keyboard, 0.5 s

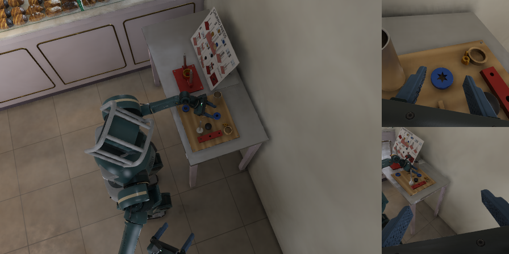R -37 1274 73, 51 40 76, 84 -43 -34, 110. L 147 1759 783, 80 58 -15, -19 1 -98, 60. Base. Camera 1819, 1 93 36, 100 -1 0

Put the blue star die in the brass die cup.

L> d7 f6 s1
